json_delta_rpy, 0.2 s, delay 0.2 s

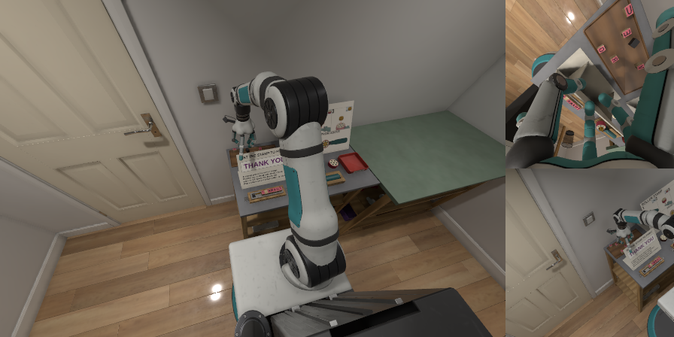R 625 67 207, -8 -1 -100, -4 -100 1, 31, tips 0 -23 147, 113 -36 129, 14 19 147, -14 19 147, -112 -36 130. Base. Camera 15 170 818, 59 -14 -80, -23 -97 0

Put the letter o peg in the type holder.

{"arm": {"position": {"x": 17.6, "y": 6.0, "z": -38.0}, "rotation": {"roll": -0.2, "pitch": 0.7, "yaw": -18.5}}}
